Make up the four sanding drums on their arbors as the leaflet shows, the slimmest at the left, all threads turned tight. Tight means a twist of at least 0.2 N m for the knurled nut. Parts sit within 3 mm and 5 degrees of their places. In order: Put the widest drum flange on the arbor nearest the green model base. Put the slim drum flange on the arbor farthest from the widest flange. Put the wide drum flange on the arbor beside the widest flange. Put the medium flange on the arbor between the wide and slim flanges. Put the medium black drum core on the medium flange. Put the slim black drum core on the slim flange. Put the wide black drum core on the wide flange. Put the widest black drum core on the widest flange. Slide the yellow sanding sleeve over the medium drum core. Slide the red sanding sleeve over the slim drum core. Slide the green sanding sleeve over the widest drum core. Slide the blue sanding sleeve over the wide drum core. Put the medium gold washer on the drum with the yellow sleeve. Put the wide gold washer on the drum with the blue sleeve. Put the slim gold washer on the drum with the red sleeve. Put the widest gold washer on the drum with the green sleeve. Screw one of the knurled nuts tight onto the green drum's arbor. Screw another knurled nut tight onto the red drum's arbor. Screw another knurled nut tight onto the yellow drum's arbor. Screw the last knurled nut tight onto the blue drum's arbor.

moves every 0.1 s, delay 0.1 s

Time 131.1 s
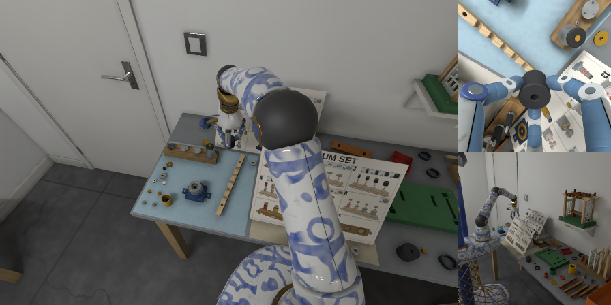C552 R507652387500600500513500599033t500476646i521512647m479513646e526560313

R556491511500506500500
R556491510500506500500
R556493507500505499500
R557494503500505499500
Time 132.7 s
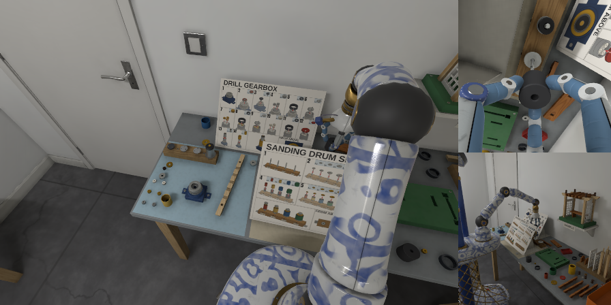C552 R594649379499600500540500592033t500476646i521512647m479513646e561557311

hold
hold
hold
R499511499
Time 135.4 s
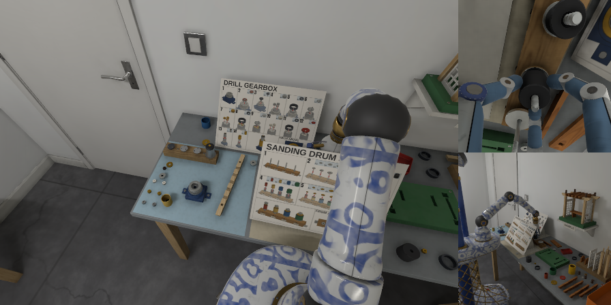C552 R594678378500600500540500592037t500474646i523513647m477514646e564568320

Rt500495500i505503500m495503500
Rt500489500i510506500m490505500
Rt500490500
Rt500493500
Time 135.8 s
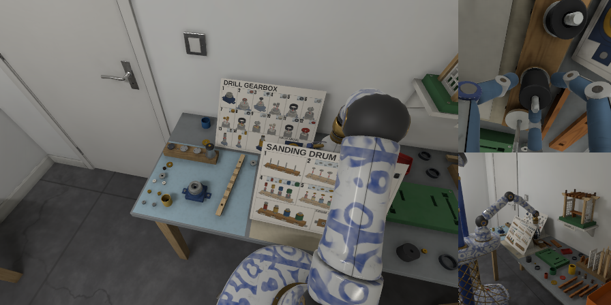C552 R594678378500600500540500592056t500464647i531518647m469518646e564568320

hold
hold
hold
Rm499500501
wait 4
R500498500
R500490500
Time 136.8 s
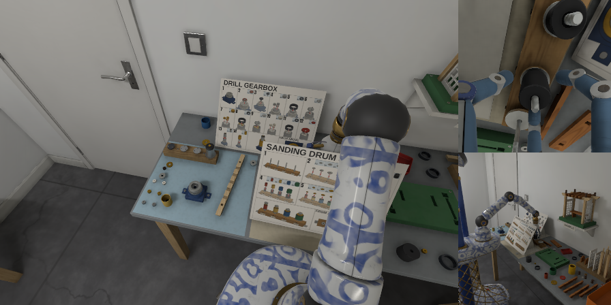C552 R594678378500600500540500592062t500461647i534519647m466519647e564568320

R500480500
R500467499
R502458499500502500500
R510460497500504501500
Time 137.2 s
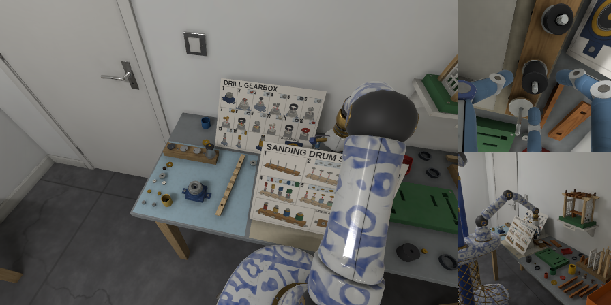C552 R595666378500600500541500591062t500461647i534519647m466519647e562562316

R521469494499506501500
R537482491499508500500
R548491488500510500500
R553499486500510500500
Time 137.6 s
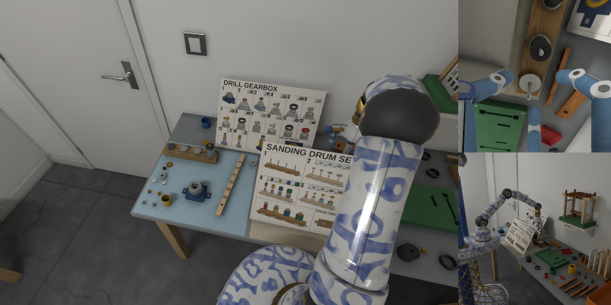C552 R609657375500600500551500586062t500461647i534519647m466519647e568561313

R554502485500510500500
R554503485500510500500
R554503484500510500500
R553503483500510499500
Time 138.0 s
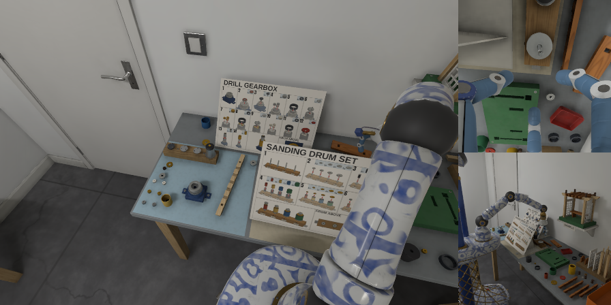C552 R631658369499600500563501578062t500461647i534519647m466519647e580567313

R551503479500510499500
R548502473500510499500
R543502466500510499500
R537501459500510499500
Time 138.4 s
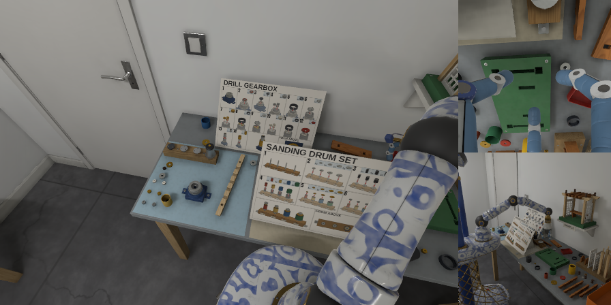C552 R652659358500600499574501567062t500461647i534519647m466519647e591573310

R530501453500510500500
R522501449500510500500e506488483
R515502447500510500500
R503504450500510500500
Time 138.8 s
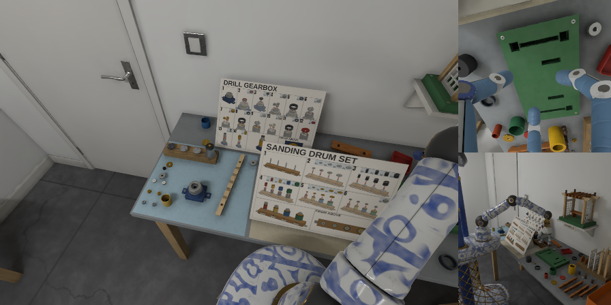C552 R662659337499600500583500556062t500461647i534519647m466519647e595568302

R492507453500509500500
R482511453500509500500
R476513452499510500500
R474513453499510500500
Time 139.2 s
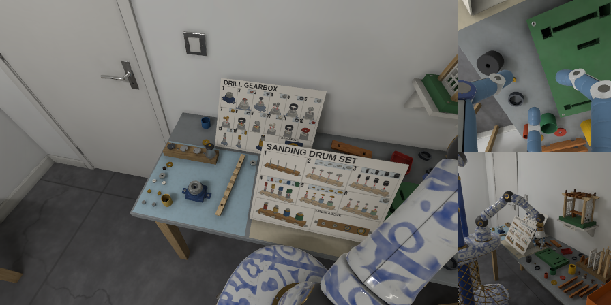C552 R656664317500600501590500544062t500461647i534519647m466519647e591558295

R475513455499509500500
R480511463499508500500
R485508474499506501500
R492504487
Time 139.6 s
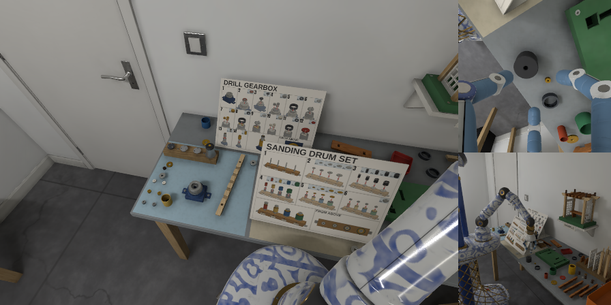C552 R647668302500600500594500533062t500461647i534519647m466519647e587552289

hold
hold
R500499500500500500500
R500499500
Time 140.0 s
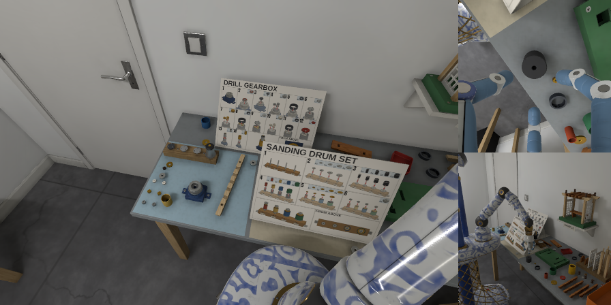C552 R647669300500600500595500533062t500461647i534519647m466519647e587552289

R500501500
R500511501
R499521501
R499531500
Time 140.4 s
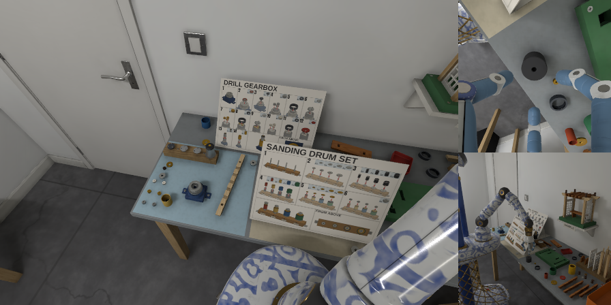C552 R646673301500600500595500532062t500461647i534519647m466519647e589554290

R499536500
R499534500
R500525500
R500516500
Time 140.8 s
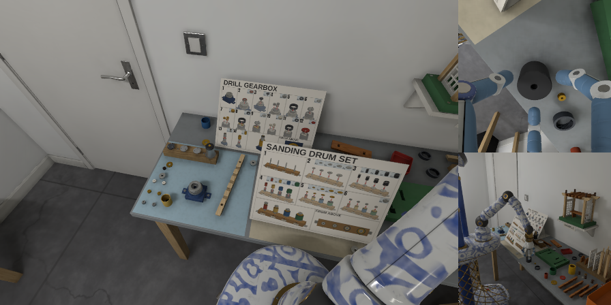C552 R646686301500600500595501532062t500461647i534519647m466519647e595561293

R500511500
R500505500
hold
hold
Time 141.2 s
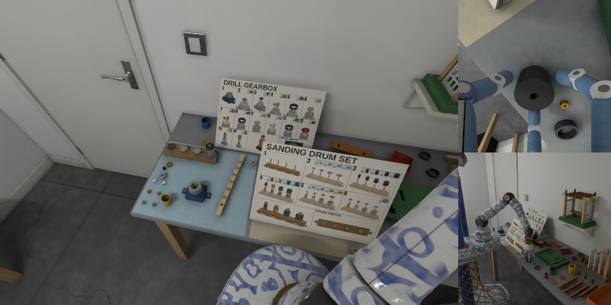C552 R646689301500600500595500532062t500461647i534519647m466519647e597563293

R500500500t500505500i496498500m505498500
hold
Rt500505500i496498500m505497500
Rt500505500i496498500m505497500
Rt500505500i496498500m505497500
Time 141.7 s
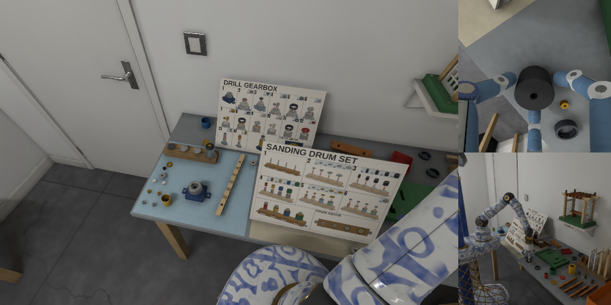C552 R646689301500600500595500532052t500467646i530517647m471517647e597563293

Rt500505500i496498500m505497500
Rt500502500i496497500m502499500
Rt500503499i495497499m506497498
Rt500510496i488493495m514492494
Rt500516494i481489491m521488490
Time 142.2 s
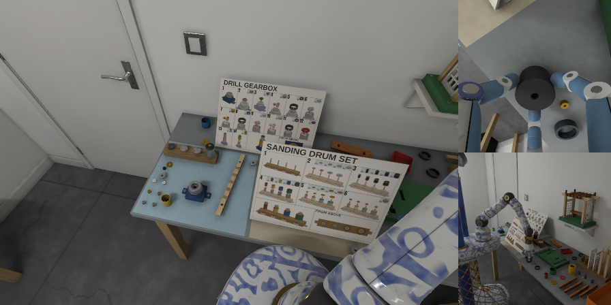C552 R646689301500600500595500532045t500470647i527515647m474515647e597563293

R500495500t500517493i479488490m521488489
R500486500t500516494i480489491m521488490
R500472500
R500458500
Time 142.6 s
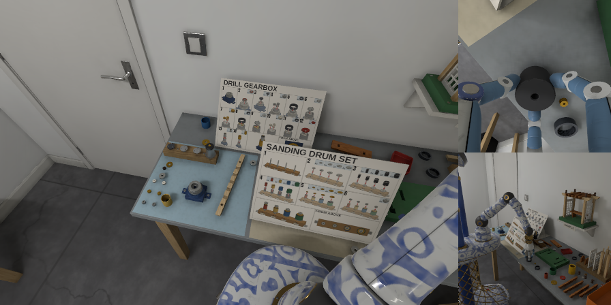C552 R646686301500600500595500532042t500471646i526515646m475514646e594559292

R502450503500498500500
R506449509500497500500
R512457520500496500500
R520469531500495500500
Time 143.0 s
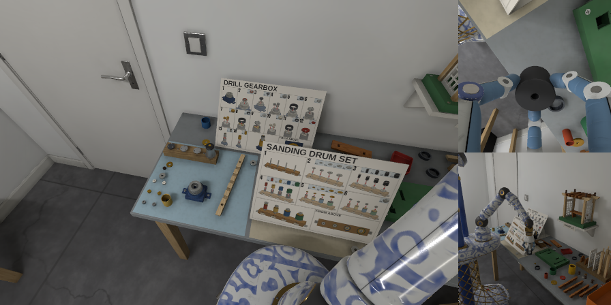C552 R648666303500600501594499535042t500471646i526515646m475514646e586551289

R524482540499495501500
R525491547500495501500
R521497552500495500500
R514499554500495499500
